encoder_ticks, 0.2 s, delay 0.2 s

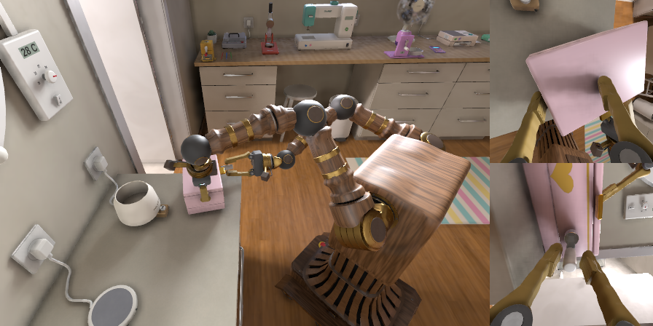R joints 113 -14 62 84 -11 40 -113, 490 299 53, 57 82 -1, 29 -19 94, 28. L joints 138 -10 -70 92 65 -87 -15, 447 441 99, 32 -19 -93, 78 -51 37, 77. Torso joints 93. Camera -42 717 654, 55 -51 -65, -69 -72 -2
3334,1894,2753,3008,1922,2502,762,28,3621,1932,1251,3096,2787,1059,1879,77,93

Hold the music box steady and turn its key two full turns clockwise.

3246,1927,2844,3005,1947,2490,497,28,3605,1929,1256,3094,2781,1065,1885,69,93
